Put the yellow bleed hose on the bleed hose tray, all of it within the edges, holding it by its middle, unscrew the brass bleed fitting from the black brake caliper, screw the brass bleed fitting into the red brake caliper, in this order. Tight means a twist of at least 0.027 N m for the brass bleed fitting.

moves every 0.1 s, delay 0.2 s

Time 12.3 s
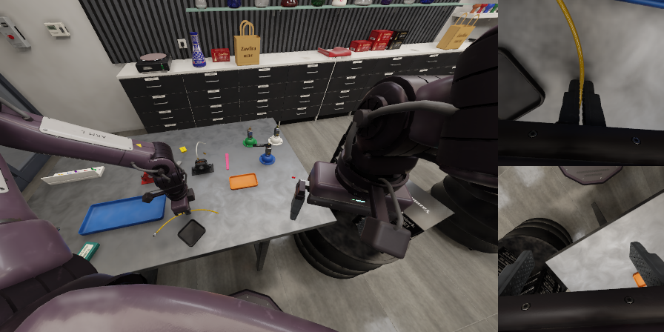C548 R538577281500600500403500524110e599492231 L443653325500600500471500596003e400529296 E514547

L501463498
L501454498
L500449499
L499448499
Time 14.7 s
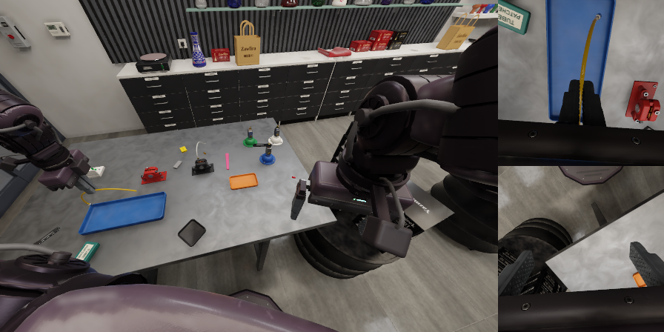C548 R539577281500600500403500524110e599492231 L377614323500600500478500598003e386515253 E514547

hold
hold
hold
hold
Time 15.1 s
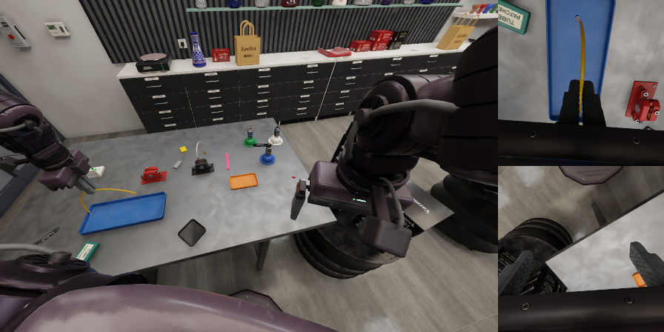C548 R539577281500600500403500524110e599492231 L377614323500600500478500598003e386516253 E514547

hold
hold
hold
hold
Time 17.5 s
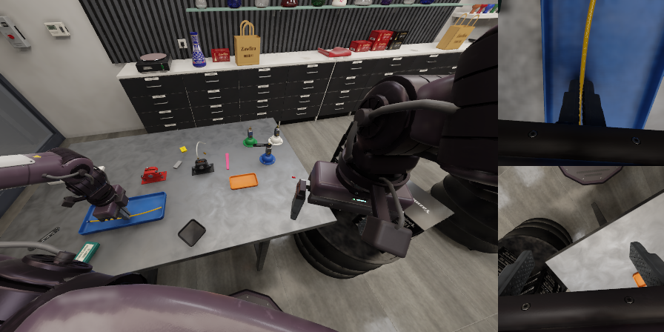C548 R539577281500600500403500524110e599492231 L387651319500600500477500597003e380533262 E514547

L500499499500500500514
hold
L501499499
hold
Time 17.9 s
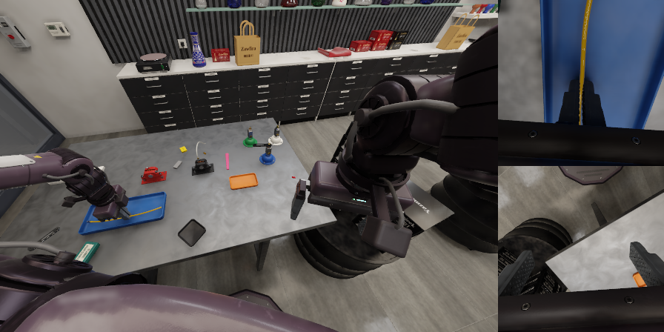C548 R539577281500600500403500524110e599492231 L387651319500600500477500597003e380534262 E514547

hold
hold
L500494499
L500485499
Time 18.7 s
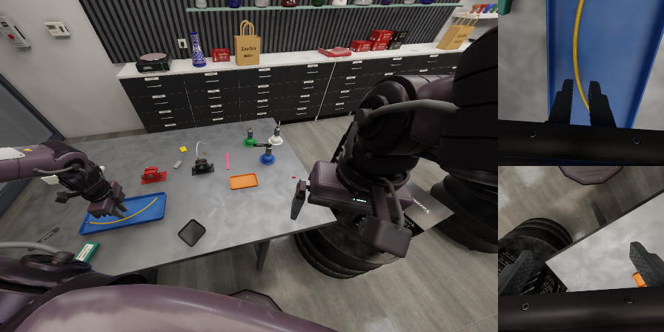C548 R539577281500600500403500524110e599492231 L387641319500600500477500597017e381527258 E514547

L501456499
L501460498
L500467499
L500476499
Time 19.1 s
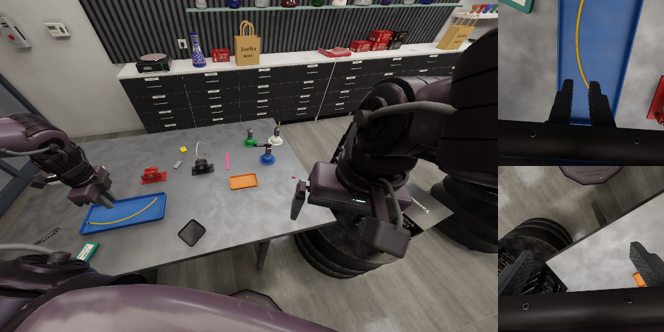C548 R539577281500600500403500524110e599492231 L387622319500600500477500597017e385516252 E514547

L500485499
hold
L501498499
hold
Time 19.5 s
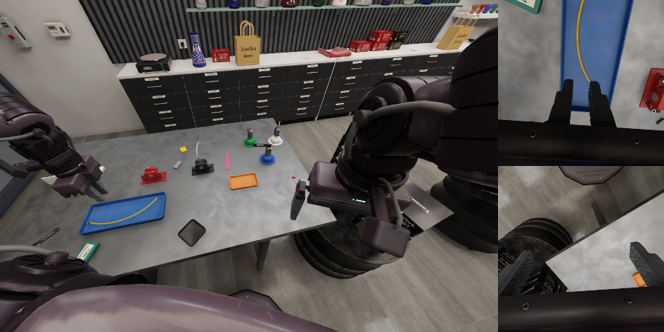C548 R539577281500600500403500524110e599492231 L387615319500600500477500597017e387514250 E514547

hold
hold
hold
L502500498
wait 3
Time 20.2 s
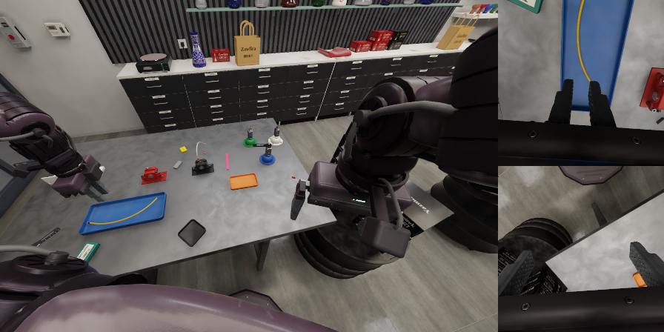C548 R539577281500600500403500524110e599492231 L388616319500600500477500597017e387514250 E514547

B501501496
B503502486
B505504471
B508506456
B511508445
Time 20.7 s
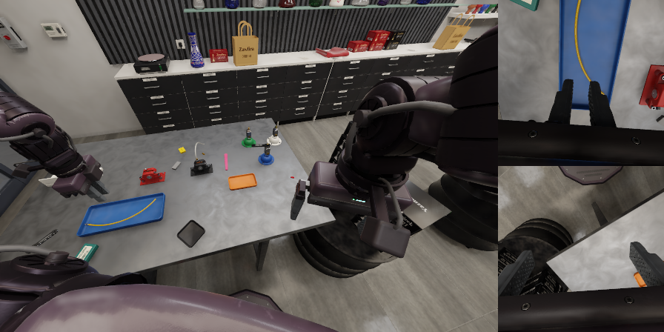C548 R539577282500600500403500524110e599492231 L388616319500600500477500597017e387514253 E514547

B512508437
B513509432
B513509431
B513509434
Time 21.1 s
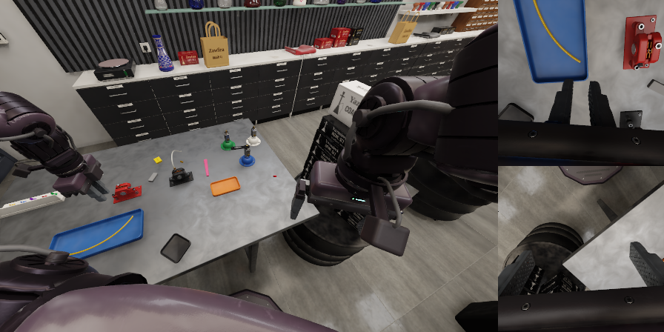C548 R539577282500600500403500524110e599492229 L388616319500600500477500597017e388514254 E514547

B511508440
B509507449
B507505462
B505503477
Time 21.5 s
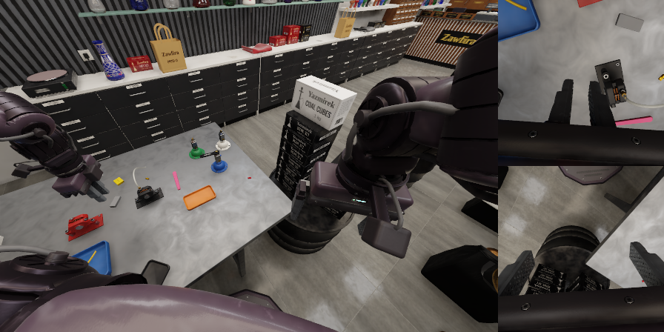C548 R539577281500600500403500524110e599492231 L388616319500600500477500597017e387514250 E514547

B502501491
hold
hold
hold
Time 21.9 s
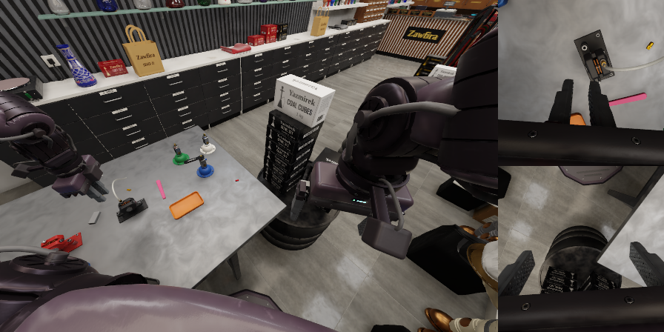C548 R539577281500600500403500524110e599492231 L388616318500600499477501597017e387513250 E514547

hold
hold
E509500
E532501
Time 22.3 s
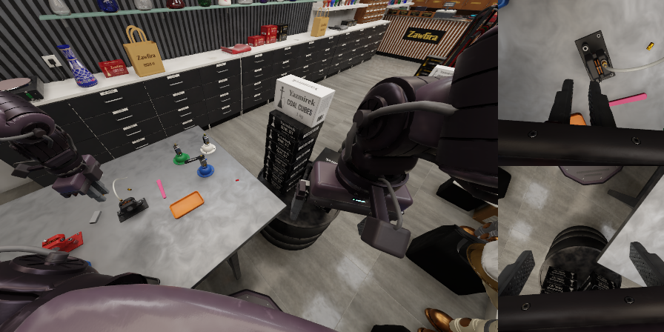C548 R539577281500600500403500524110e599492231 L388616319500600500477500597017e387514251 E514547

E565502
E597503
E621503
E632504
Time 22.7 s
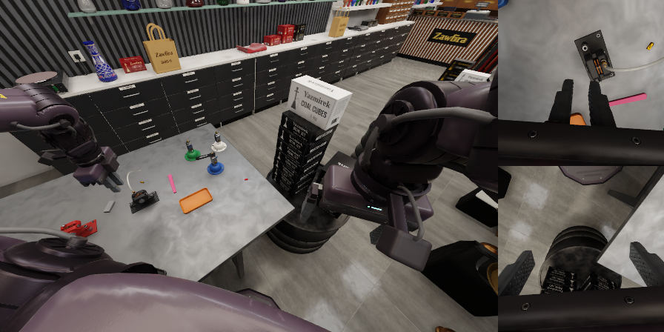C549 R547577274500600500408500540110e598492215 L405616337500600500494500600017e392513270 E524547

E628504
E609503
E578502
E544501
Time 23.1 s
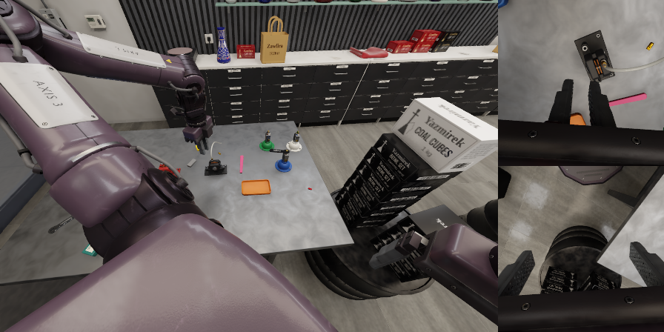C550 R565576244500600500443500582110e577491166 L478615373500600500548500588017e431513322 E556548

hold
hold
hold
hold
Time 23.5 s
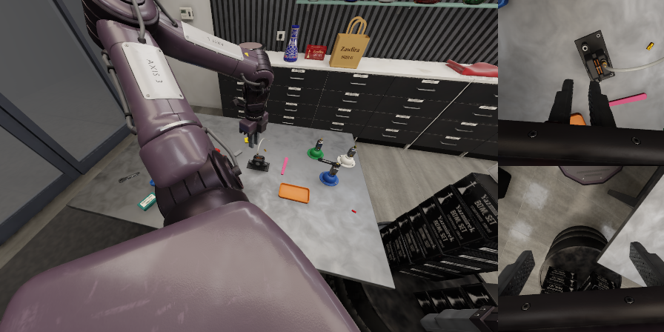C550 R567576231500600500461500592110e563491153 L507615375500600500565500576017e452513335 E567549

hold
hold
L498500500500508500500
L496501501500517500500
L494503501500525500500
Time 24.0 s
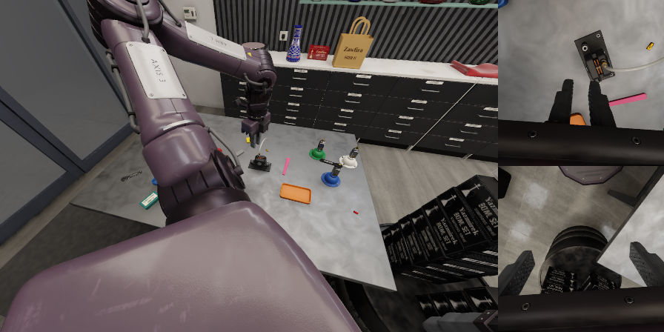C550 R567576231500600500462500592110e562491153 L508615375500600500569500572017e453513335 E568549

L493504502500532500500
L492504503501537500500
L492505503501540500500
L494506503500542500500
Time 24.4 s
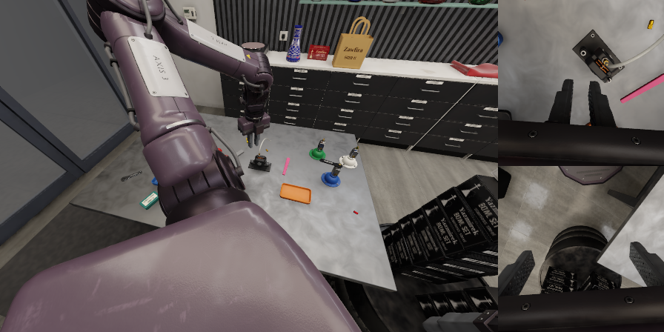C550 R567576231500600500462500592110e562491152 L505617377500600500594500533017e455510334 E568549

L496506504500542500500
L499507503500542499500
L502507503500542499500
L504508503500542500500e519495504
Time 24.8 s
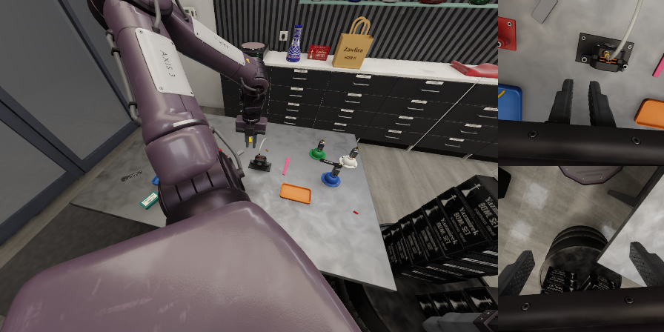C550 R567576231500600500462500592110e562491153 L504620378500600500597500478017e458508334 E568549

L506509502501541500500
L507508501501537500500
L506506501500532500500
L505504501500524500500
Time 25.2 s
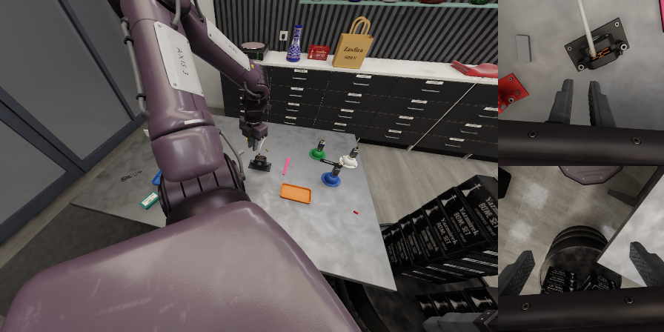C550 R567576231500600500462500592110e562491152 L506625380500600500560500420017e466506336 E568549

L503503500500516499500
L501501499500508499500
hold
L499499499
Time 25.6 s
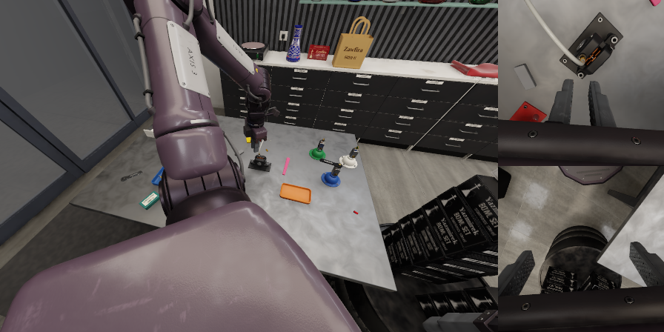C550 R567576231500600500462500592110e562491152 L508627381500600500537500407017e469506337 E568549

hold
L500500499
L502508500
L505515501
L507517502
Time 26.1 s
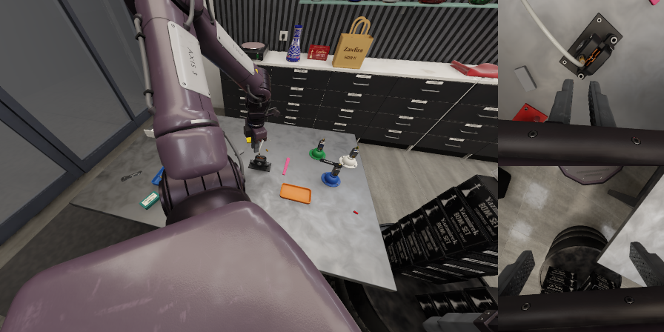C550 R567576231500600500462500592110e562491153 L509628381500600500537500407017e470507338 E568549

L508514503
L508511502501500500500
L507508501
L504504499
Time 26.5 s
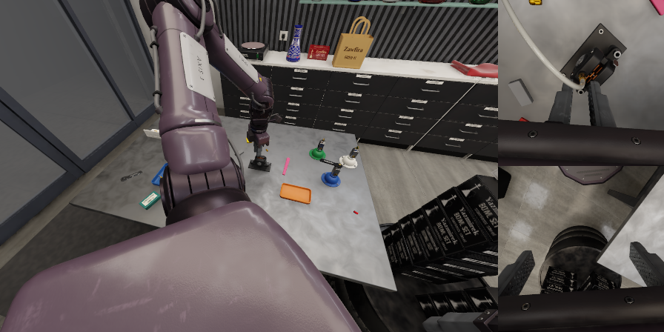C550 R567576231500600500462500592110e562491152 L512635383500600500537500407017e473512342 E568549

hold
hold
L499499499500500500483
hold
hold
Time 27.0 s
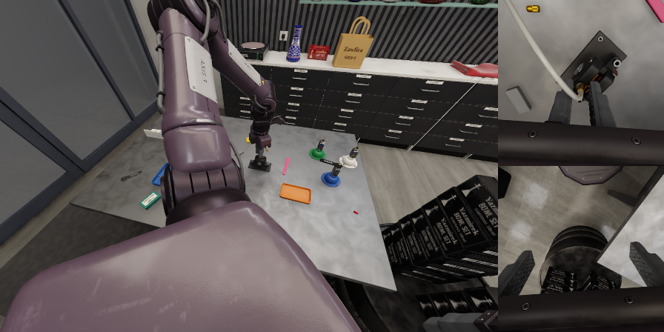C550 R567576231500600500462500592110e562491152 L513637383500600500537500407017e474513344 E568549

hold
hold
hold
hold
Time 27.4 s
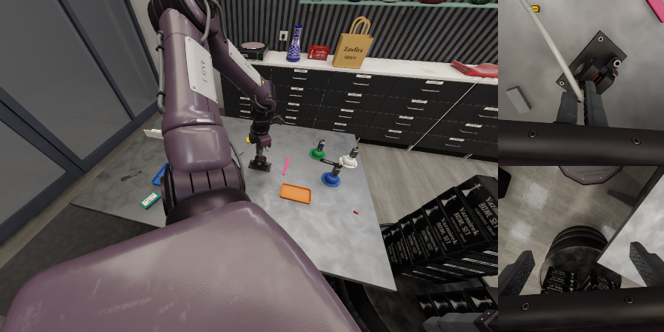C550 R567576231500600500462500592110e562491152 L513637383500600500537500407006e473513344 E568549

hold
L500499499500478500500
L500499499500456500500
L500499499500449500500
L500499499500449500500
L500499499500449500500
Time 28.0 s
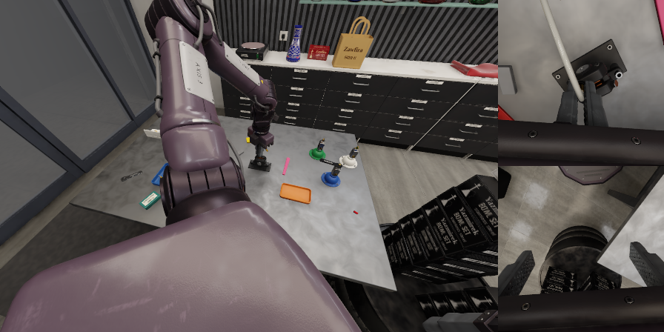C550 R567576231500600500462500592110e562491152 L513637383500600500579500438006e469518345 E568549

L500499499501448500500e490513504
L500499499501448500500
L500499499500448500500
L500499499500448500500
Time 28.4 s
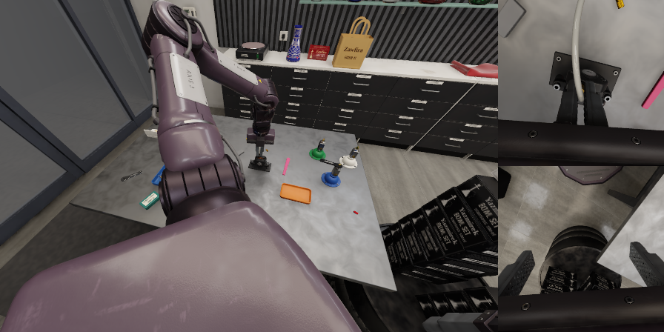C550 R567576231500600500462500592110e563491152 L514637383500600500600500503006e465522346 E568549

L500499499500449500500
L499499499500449500500
L499499499500449500500
L500499499501449500500
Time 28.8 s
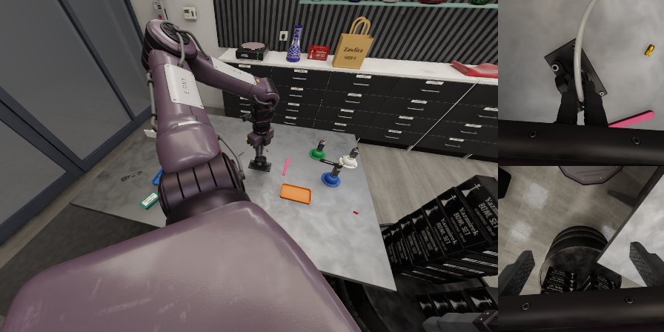C550 R567576231500600500462500592110e563491152 L514637383500600499568501573006e460529347 E568549

L500499499501448500500
L500499499500448499500
L500498499500448499500
L500498499500449500500
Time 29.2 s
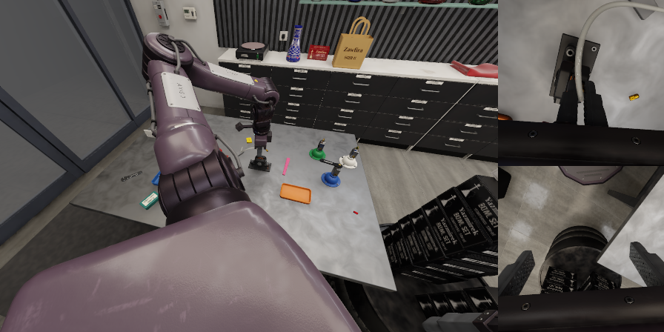C550 R567576231500600500462500592110e563491152 L514637383500600500485500599006e457534348 E568549

L500498499500449500500
L500497499500449500500
L500497499500448500500
L500497499501448500500
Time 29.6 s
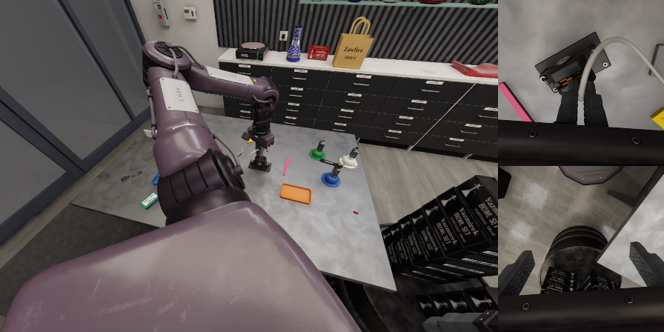C550 R567576231500600500462500592110e563491152 L514637383500600499419500559006e456537348 E568549

L500496499501452499500
L500496499501471499500
L500496499500490500500
hold
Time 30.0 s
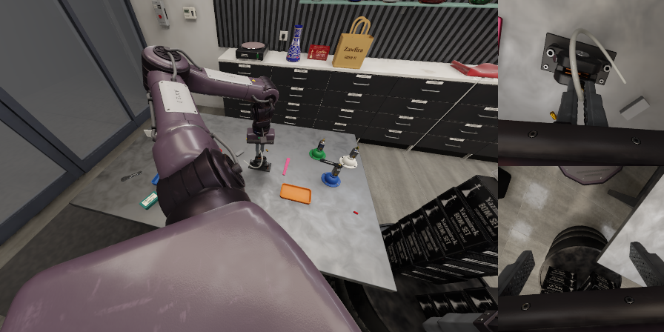C550 R567576231500600500462500592110e563491152 L514637383500600500400500498006e455538348 E568549

hold
L500497499501500499511
hold
hold
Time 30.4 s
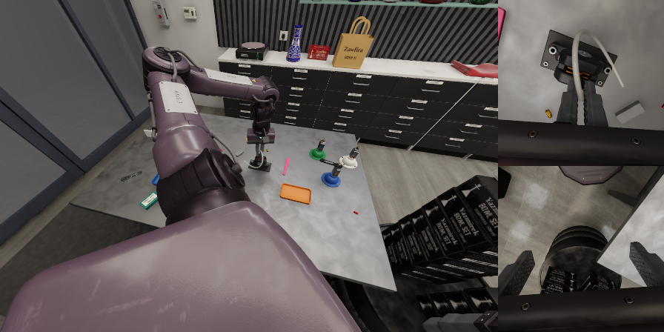C550 R567576231500600500462500592110e563491152 L514637383500600500400500496006e455538348 E568549

hold
hold
hold
L498499500500501500500
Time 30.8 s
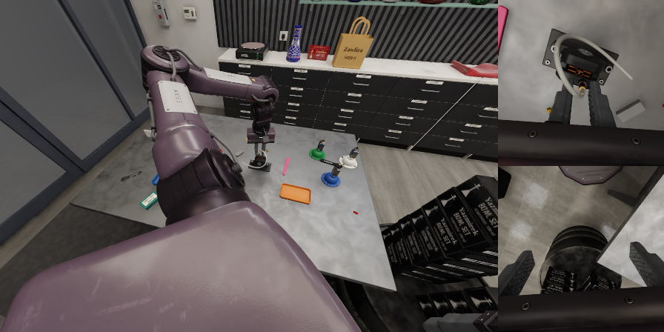C550 R567577231500600500462500592110e562491152 L514636383501600500400501496017e454538348 E568549

L498500506500503500500
L498501514500506500500
L497500517500512500500
L496499515500519501500
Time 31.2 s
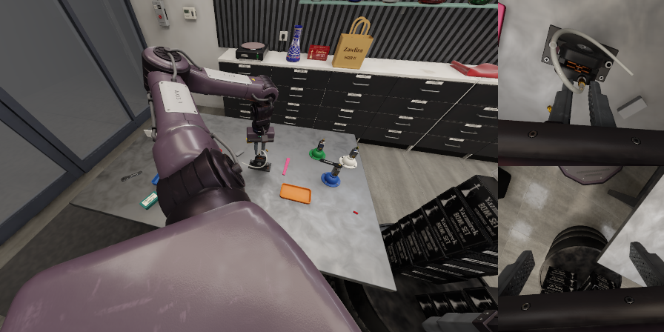C550 R567576231500600500462500592110e563491153 L514636387501600500400501501017e455540349 E568549

L498499508500533500500
L499499501500546500500
L499498498501552500500
L499498498501553500500
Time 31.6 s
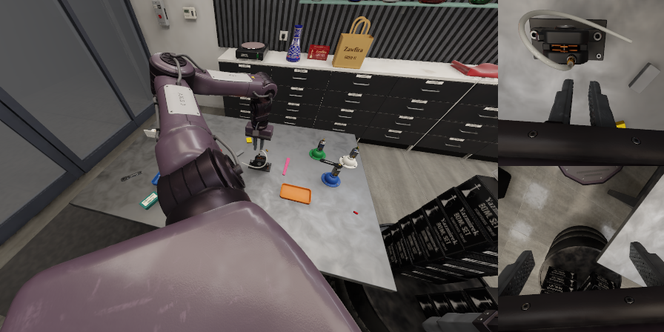C550 R567576231500600500462500592110e562491152 L513637391500600499408501539017e457542349 E568549

L499499499500553500500
L499500499500553500500e505495501
L499499499500553500500
L499499498500553500500
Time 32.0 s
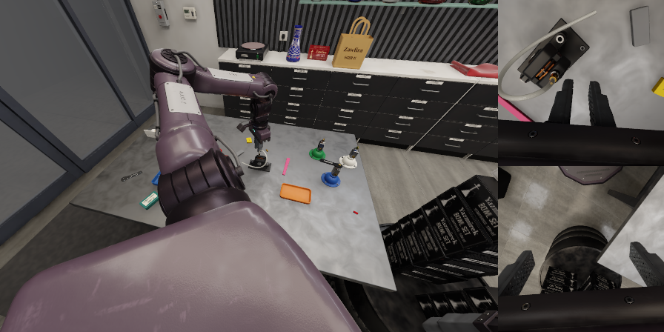C550 R567576231500600500462500592110e562491152 L513636391500600499465501594017e457540350 E568549

L500498498500553500500
L499498498500553500500
L499499499500553500500
L499499499501553499500
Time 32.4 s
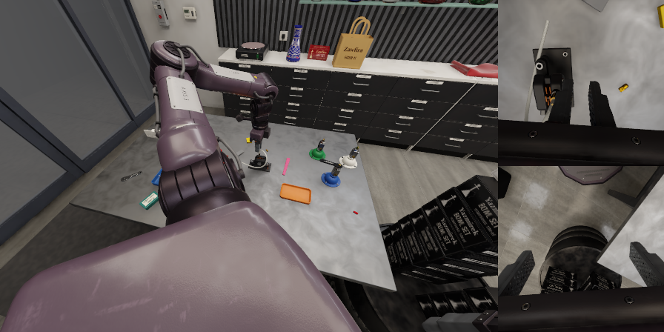C550 R567577231500600500462500592110e562491152 L513636391500600499544501590017e459537349 E568549

L499499499500553499500e508486498
L499499499500553500500
L500499498500553500500
L500498498500553500500
